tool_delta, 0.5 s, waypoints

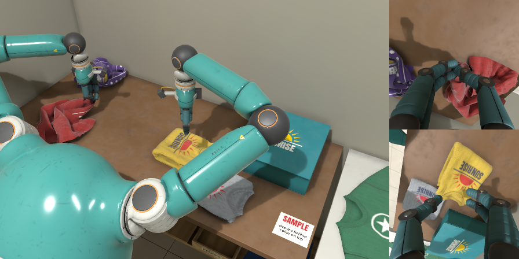R -25 733 824, 0 100 0, -2 0 100, 45, tips 0 -31 146, 12 31 147, -12 31 146. L -383 810 1064, 5 100 8, -11 8 -99, 0, tips 0 6 144, 12 -1 146, -12 -2 145. Base. Camera 897, 0 68 74, 100 0 0

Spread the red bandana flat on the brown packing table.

R500500500500500500501t500500500i500500500m500500500 L536499471504502495500t500488494i500511495m500509495 B500500500
